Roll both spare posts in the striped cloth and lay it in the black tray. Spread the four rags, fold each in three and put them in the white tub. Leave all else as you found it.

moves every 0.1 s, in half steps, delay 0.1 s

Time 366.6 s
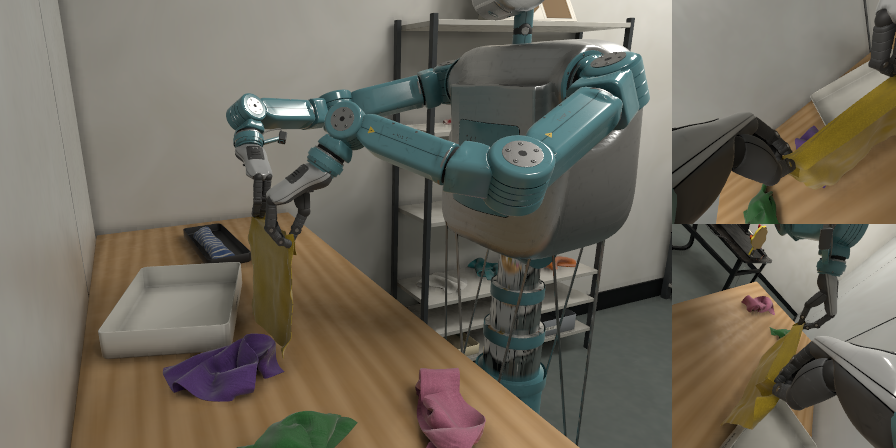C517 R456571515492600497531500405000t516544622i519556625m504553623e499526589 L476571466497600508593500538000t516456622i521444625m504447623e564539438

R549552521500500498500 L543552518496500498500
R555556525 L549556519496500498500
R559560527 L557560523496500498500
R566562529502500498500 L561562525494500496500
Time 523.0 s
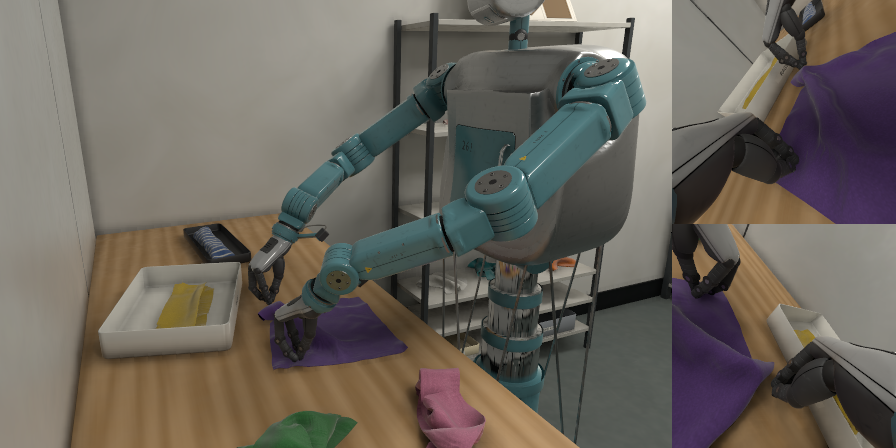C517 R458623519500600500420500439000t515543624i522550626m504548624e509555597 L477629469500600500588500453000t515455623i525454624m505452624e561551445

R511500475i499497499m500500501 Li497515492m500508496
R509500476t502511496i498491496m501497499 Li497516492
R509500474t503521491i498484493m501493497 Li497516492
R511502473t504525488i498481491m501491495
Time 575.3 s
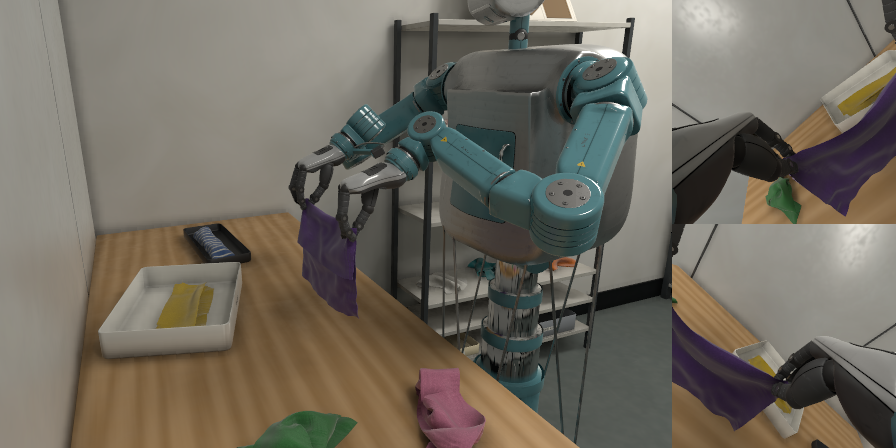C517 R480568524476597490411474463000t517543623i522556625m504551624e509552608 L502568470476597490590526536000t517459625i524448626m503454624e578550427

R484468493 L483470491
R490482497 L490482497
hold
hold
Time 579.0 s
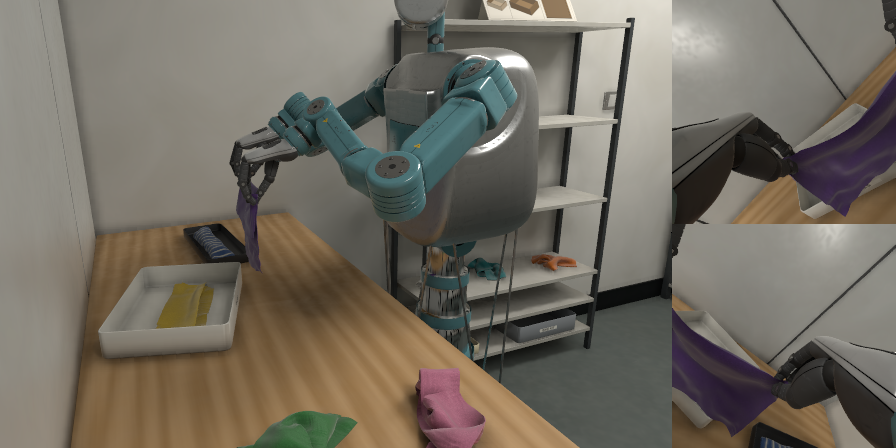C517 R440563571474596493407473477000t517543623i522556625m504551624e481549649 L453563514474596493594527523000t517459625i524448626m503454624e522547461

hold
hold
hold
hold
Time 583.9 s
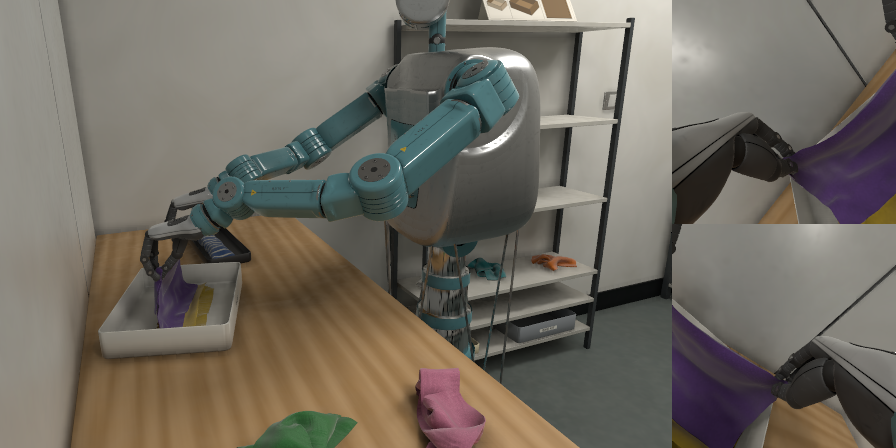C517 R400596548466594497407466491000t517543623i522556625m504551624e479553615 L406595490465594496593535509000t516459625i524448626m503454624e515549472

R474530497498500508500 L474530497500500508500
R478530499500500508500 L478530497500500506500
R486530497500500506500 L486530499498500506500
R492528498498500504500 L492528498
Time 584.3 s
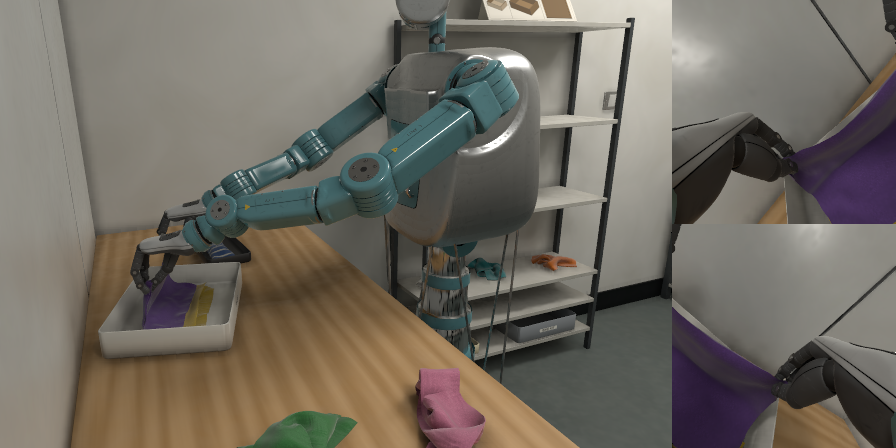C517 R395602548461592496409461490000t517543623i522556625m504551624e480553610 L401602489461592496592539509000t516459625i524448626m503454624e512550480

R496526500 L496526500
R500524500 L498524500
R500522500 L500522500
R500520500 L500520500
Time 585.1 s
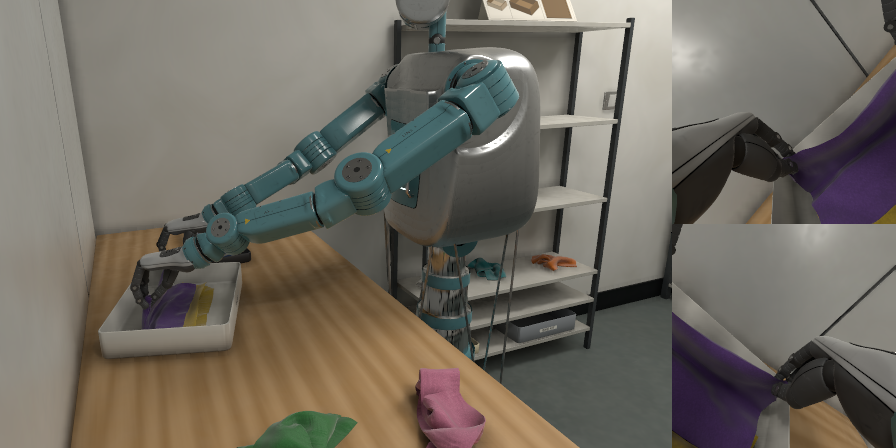C517 R394609547460591496409459491000t517543623i522556625m504551624e483554604 L400609490460591496591540509000t516459625i524448626m503454624e509551487

hold
hold
hold
L500500498
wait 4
R504502502 L504502502
R508506502 L510506501
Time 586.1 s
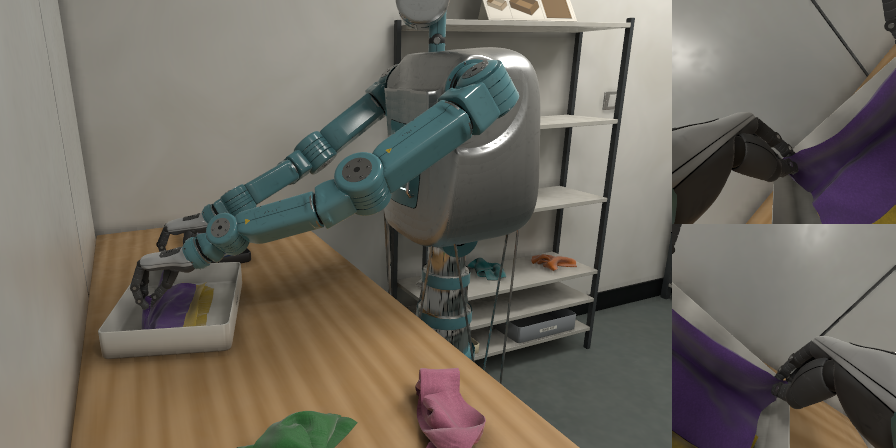C517 R394609547460591496409459491000t517543623i522556625m504551624e483554604 L400609489460592496591540509000t516459625i524448626m503454624e509551487

R514508501 L514508501
R516510501 L514508501
R516510501 L516512501
R516514501 L516514501
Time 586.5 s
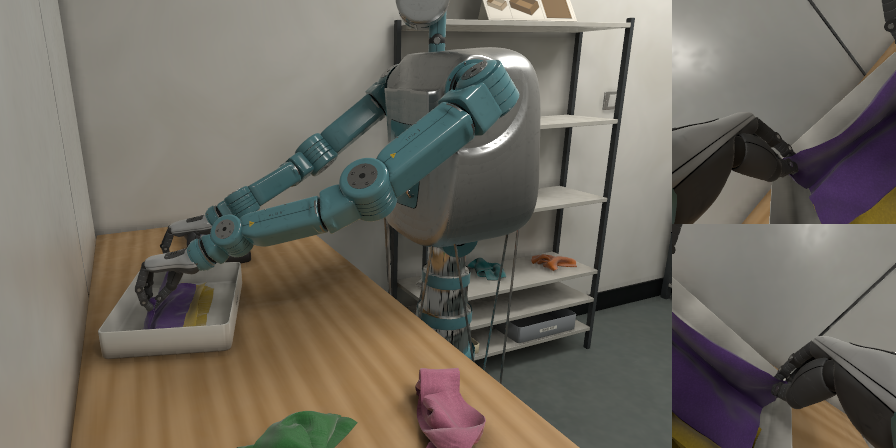C517 R397611548460591496409459491000t517543623i522556625m504551624e484556606 L403611490460592496591540509000t516459625i524448626m503454624e512554485

R518516501502500498500 L520516503
R520518503502500496500 L520516501502500496500
R520518503500500496500e501506510 L520518501
R518520503500500496500 L516520503500500496500
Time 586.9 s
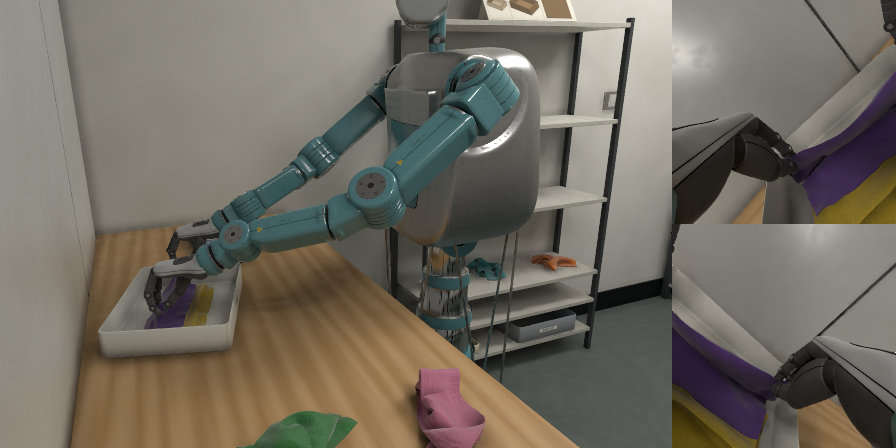C517 R400614548461592496409461491000t517543623i522556625m504551624e485558608 L407614490461592496591539509000t516459625i524448626m503454624e516557483

R514520501500500496500 L514522503500500496500
R510522501502500494500 L510522501502500496500
R508520500 L508520500502500496500
R506518500500500496500 L506518502500500496500
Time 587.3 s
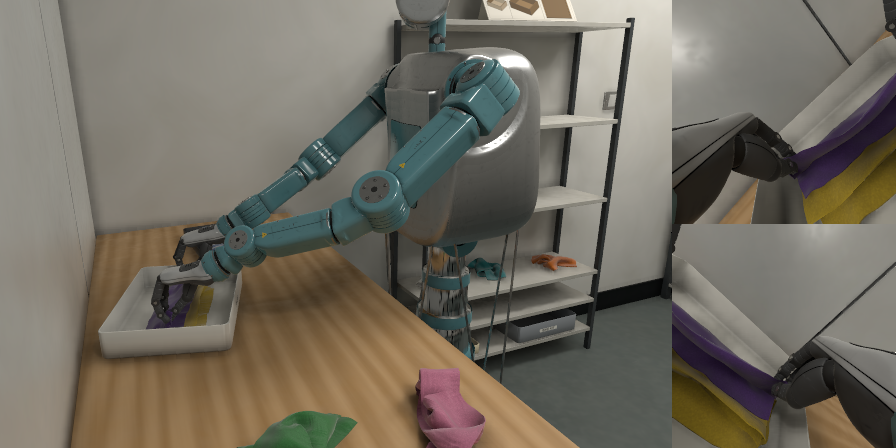C517 R404618549464593497407464491000t517543623i522556625m504551624e486559609 L410618490463593496593537509000t516459625i524448626m503454624e517559482

R504518500 L504516502
R502516500500500498500 L504516502500500498500
R502510500
hold
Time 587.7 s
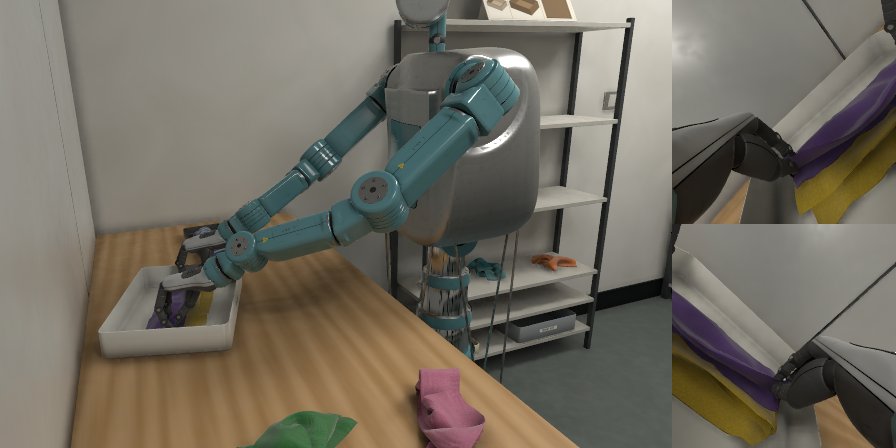C517 R405622548466594497407465491000t517543623i522556625m504551624e487560607 L411622491465594496593535510000t516459625i524448626m503454624e517559484

hold
hold
R500498500500500498500t501519491i498486494 L498498498500500498500t502474488i496517492m502505497
R498498500500500494500t500509497i499492498m501501500 L498498498500500494500t500484494i497510496m502501499
R498496500502500494500t499495501i500501500m500507502 L498498500500500494500t499501498i498497499m501491500
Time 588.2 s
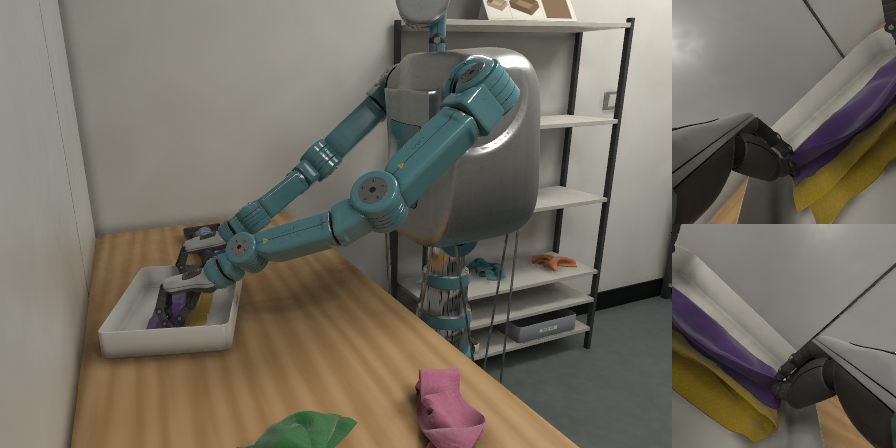C517 R405622548466594496406466491000t516543623i521556625m504551624e487560607 L411622490466594497594534510000t516459625i523448626m503454624e517559484

R498496500502500494500t499492502i501502501 L498498500502500494500t499501500i500500499m500494501
R498496500500500494500t499487501i500507500m500511501 L498496500502500494500t498508500i499495499m500488501
R498496500500500494500t499493501i500503500m500504500 L498496500502500494500t498505500i499498499m500492501
R498498500500500494500t500492500i500506500m500506500 L498498500500500494500t499509499i500492499m500490500
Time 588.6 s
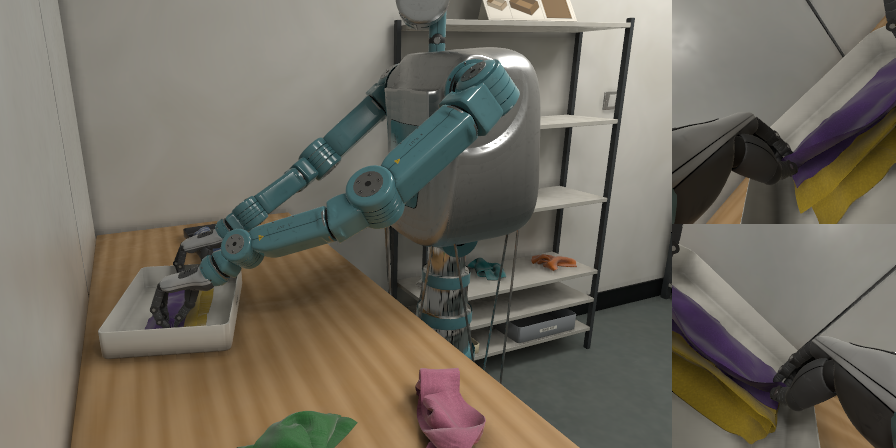C517 R405622548471596497405470490008t515536624i521559626m504559625e486558607 L410621490470595497595530510001t515461624i521445625m504446625e515556484

R498498500502500494500t500498500i500502500m500501500 L498496500500500494500t500502500i500498500m500498500
R498498498502500494500t500493500i500507500m500507500 L498496500502500494500t500506500i500493500m500495500
R500496498t500499500i500502500m500502500 L500498500502500494500i500496501m500498501
R504496500500500496500t500495500i500505500m500505500 L504498500t501508500i500492500m500493500
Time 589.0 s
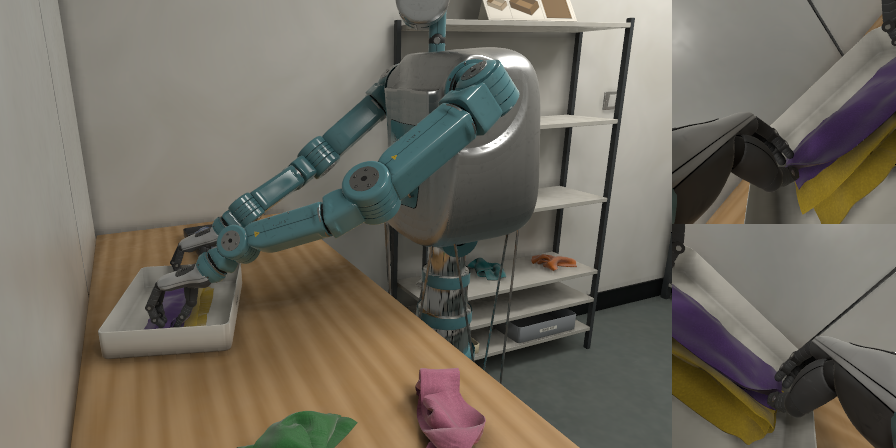C517 R404621549475597498404475490019t515530624i521564625m504564625e485557606 L410621490474597497596526510014t515467624i521439625m504438625e513554484

R508498502500500496500t500498500i500502500m500502500 L510498501500500496500t501503500i500498500m500498500e505498484
R512498501500500496500t500496500i500504500m500504500 L514498501t500506500i500495500m500494500e509498478
R514496501500500496500t500498500i500502500m500502500 L514494501500500496500t500502500i500498500m500498500e511500477
R516494503502500496500t500497500i500503500m500503500 L514492501t500505500i500495500m500496500
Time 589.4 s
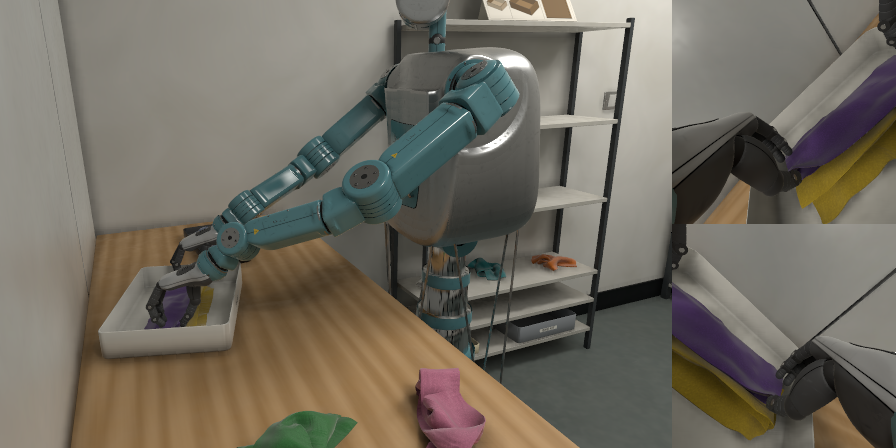C517 R406621548477597497403477490028t515526624i521568625m504568625e485557607 L412621490477597498597523510025t515473624i521433625m504433625e513554482

R516490503502500496500 L514488501502500496500t500502500i500498500
R514474501500500496500t501497500i500502500m500502500 L514476501502500496500t500503500i500497500m500497500
R512460501500500496500 L514462501500500496500
R514448501500500496500i500501500m500501500 L514448501500500496500
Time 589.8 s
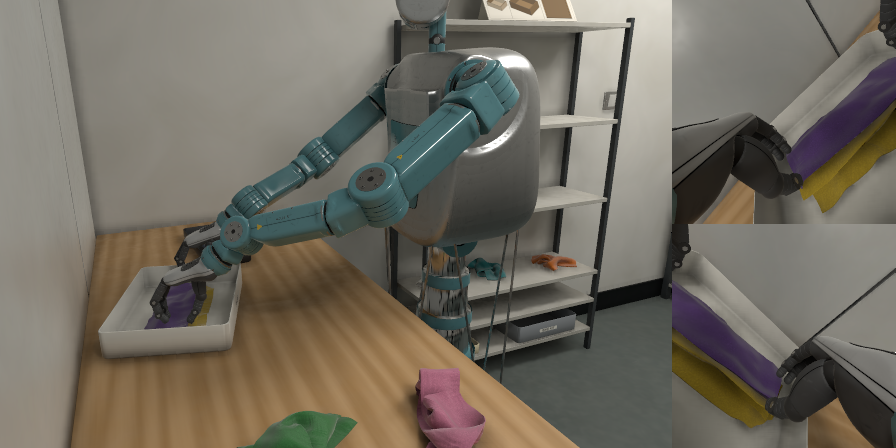C517 R409618549480598498403480490033t515523624i521571625m504571625e484559611 L415618491480598498597520510033t515477624i521429625m504429625e516554477

R516442503502500496500t500499500e485486527 L516442503502500496500
R522444505502498496500 L522444501502498496500
R530450506500496498500 L528450501500496498500
R539456510500494500500 L536454498500496498500
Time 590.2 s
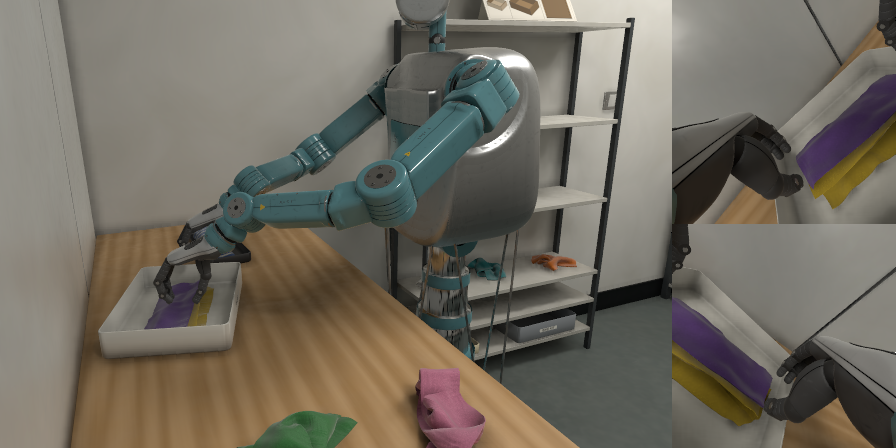C517 R413606549483598498402482489036t515521624i521572625m504572625e482557617 L419606491482598498598518511035t515478624i521428625m504428625e519552470

R547458514500494500500 L540456498500494500500
R555460515500494500500 L546460494500494500500
R559462517 L550464493500494500500
R559466519500496498500e502502538 L552468493e532488462
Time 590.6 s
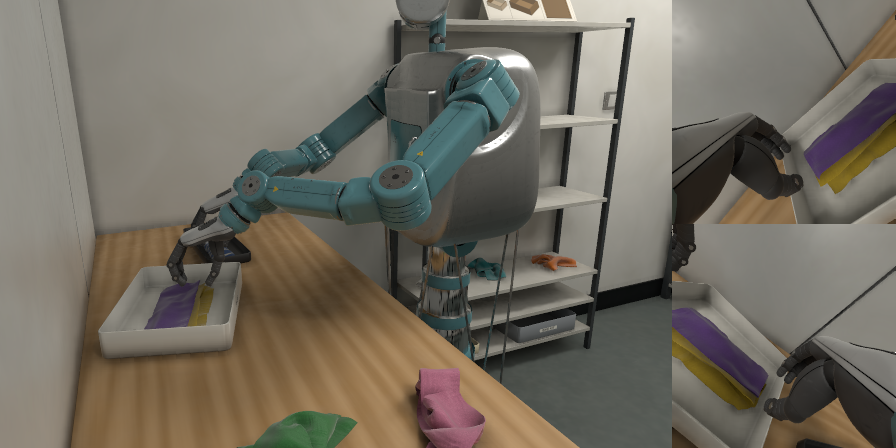C517 R421598552482598497403482486036t515521624i521572625m504572625e483558626 L426598491482598497597518514035t515478624i521428625m504428625e525551462

R559470519502496498500e502500536 L550470493500496498500
R557474519502496498500e506502530 L548474493500496498500
R553480515500496500500e507504526 L544478496
R532488508 L528488497500498500500
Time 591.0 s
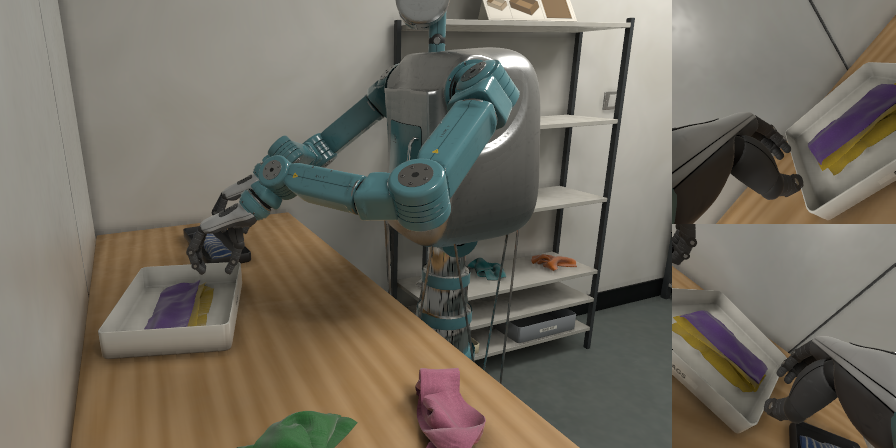C517 R435591556483598497403483482036t515521624i521572625m504572625e484559633 L438591489483598497597518518035t515478624i521428625m504428625e531549455

hold
hold
L498500500
hold
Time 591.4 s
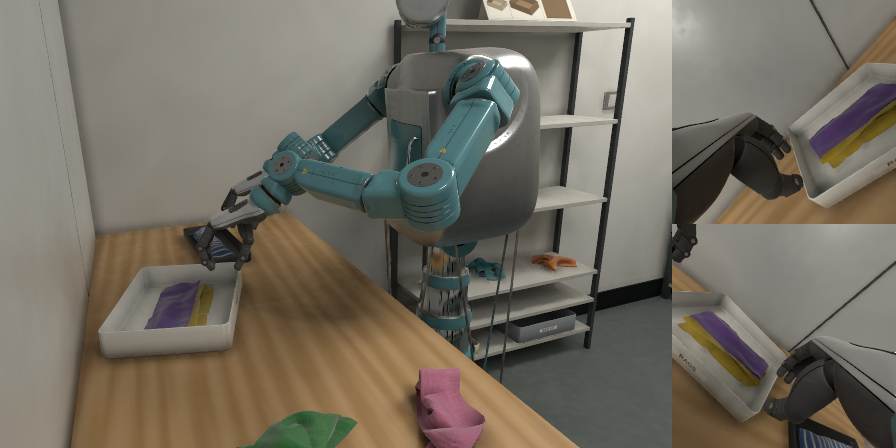C517 R439589557483598496403482482036t515521624i521572625m504572625e484559635 L441589488483598497597518519035t515478624i521428625m504428625e534549453

hold
R500500500 B500501500
B499506501
B499515503
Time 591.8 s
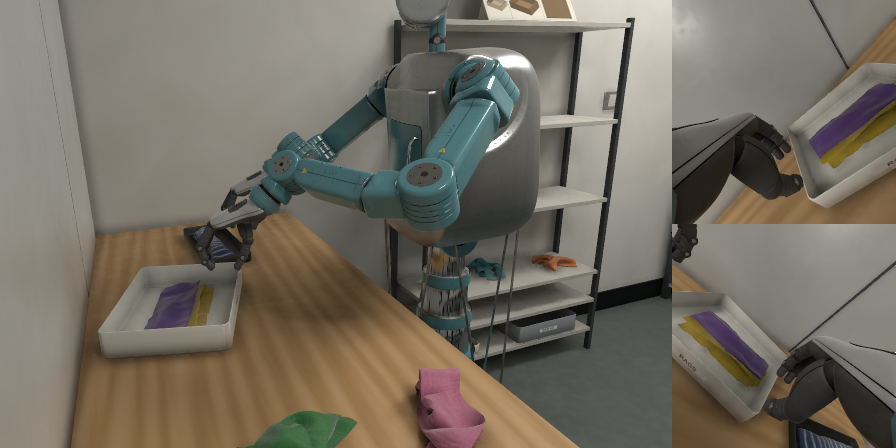C517 R439589557483598497403482482036t515521624i521572625m504572625e484559635 L441589489483598497597518519035t515478624i521428625m504428625e534548453

B498525506
B497535508
B496545510
B495552512
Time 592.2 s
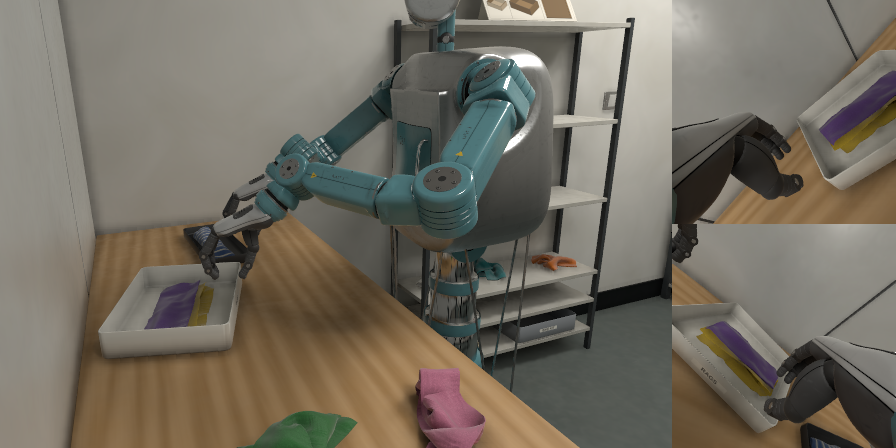C517 R443589543483598496404482480036t515521624i521572625m504572625e486559624 L447589474483598496596517520035t515478624i521428625m504428625e539548443

B495558513
B494562514
B494565515
B494566515
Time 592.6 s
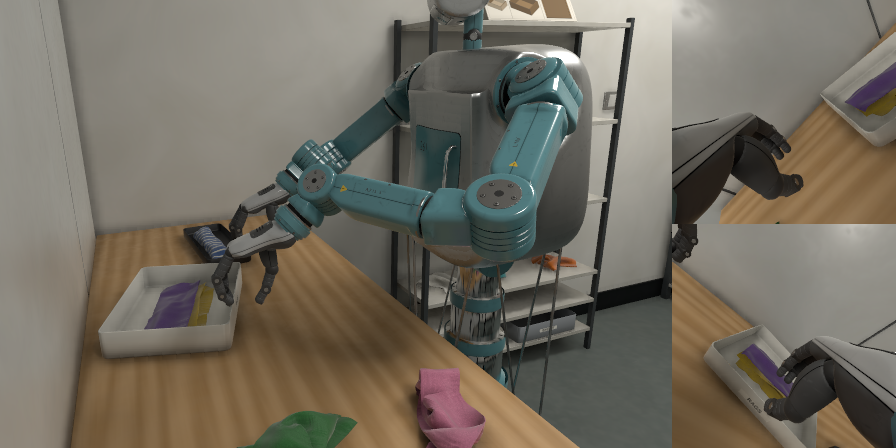C517 R453589513483598495405482476036t515521624i521572625m504572625e493559597 L459589445483598495595517524035t515478624i521428625m504428625e552548418

B494566515
B494563514
B494559513
B495554512
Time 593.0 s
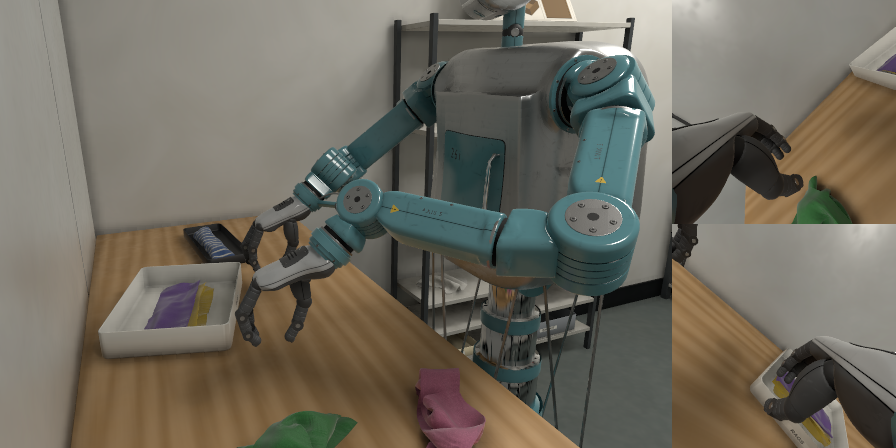C517 R465589481483598495406482471036t515521624i521572625m504572625e501559567 L475589413483598495594518529035t515478624i521428625m504428625e569548390

B496547511
B497538509
B498528507
B498518504
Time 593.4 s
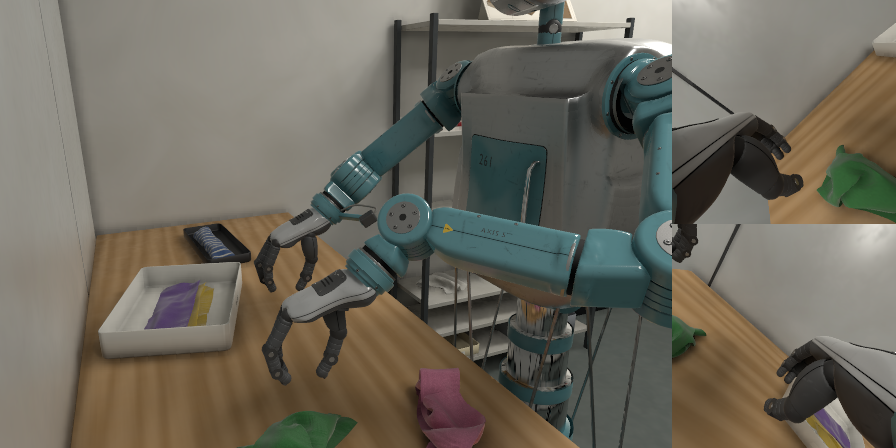C517 R475589459483598495407482469036t515521624i521572625m504572625e508559544 L486589391483598495593518532035t515478624i521428625m504428625e581548370

B499509502
hold
hold
hold
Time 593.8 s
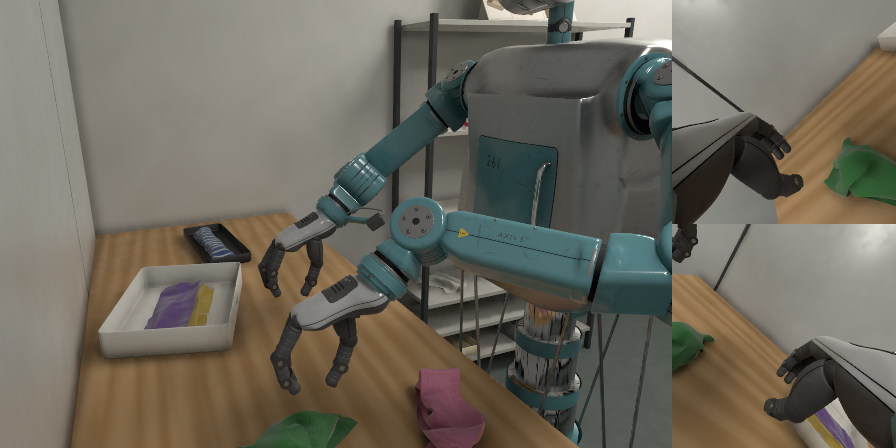C517 R476589455483598494407482468036t515521624i521572625m504572625e510559539 L488589388483598494593518532035t515478624i521428625m504428625e585548366

hold
hold
R502500508498498498500 L515510521500504500500
R503500516494496496500 L532522542500510498500
